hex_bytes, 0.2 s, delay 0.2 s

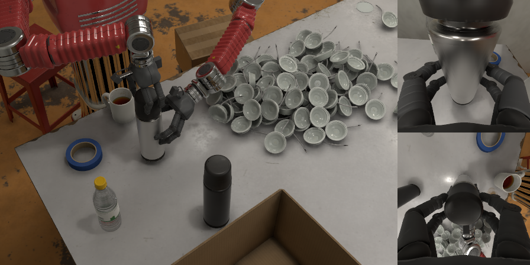R -156 1135 1046, 0 100 0, -53 0 85, 56, tips 19 -36 146, 18 36 146, -18 36 146, -18 -36 146. L -151 1275 1051, -75 38 -55, -59 0 81, 65, tips 18 40 146, 18 -41 146, -18 -41 146, -18 40 146. Camera 1402, -1 78 63, 100 1 0

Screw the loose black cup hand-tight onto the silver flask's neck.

803801813805800D3FAC38008008008008008008008008008008008007EA80F8088D37FC7AC98F80080080080080180C80080080C800800800
